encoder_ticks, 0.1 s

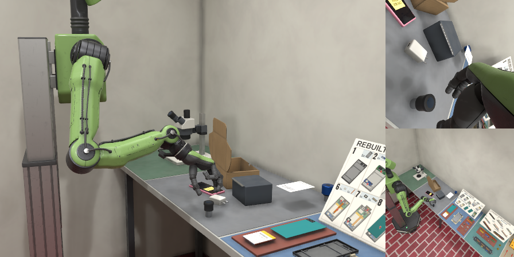R joints -16 31 120 -65 -1, 417 -351 97, 10 -50 -86, 98 18 1, 51, tips 15 13 124, 24 80 126, 6 80 125, -10 40 66. Torso joints 770. Base. Camera -40 -1583 561, 31 93 -19, 95 -31 0
1871,2404,3418,1314,2036,51,15,13,124,24,80,126,6,80,125,-10,40,66,770,0,0,2048

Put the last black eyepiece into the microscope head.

1872,2397,3411,1321,2029,51,15,13,124,24,81,125,6,80,125,-10,40,65,769,0,0,2048
